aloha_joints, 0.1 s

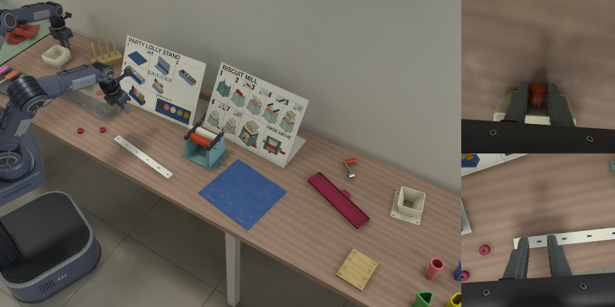R joints 16 24 24 95 -35 54 10, 526 -239 200, 25 4 -97, 18 -98 1, 22. L joints 30 58 -5 42 -14 69 -4, 567 540 37, 0 0 -100, 41 -91 0, 23. Torso joints 499. Base. Camera 48 -1588 1468, 39 53 -75, 80 -61 -1
[0.527, 1.011, -0.081, 0.733, -0.244, 1.212, -0.077, 0.21, 0.285, 0.415, 0.422, 1.649, -0.611, 0.950, 0.181, 0.20, 0.499, 0.000, 0.000, 0.000]

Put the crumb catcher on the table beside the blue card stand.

[0.527, 1.014, -0.081, 0.728, -0.243, 1.216, -0.078, 0.00, 0.285, 0.416, 0.422, 1.649, -0.611, 0.950, 0.181, 0.20, 0.499, 0.000, 0.000, 0.000]
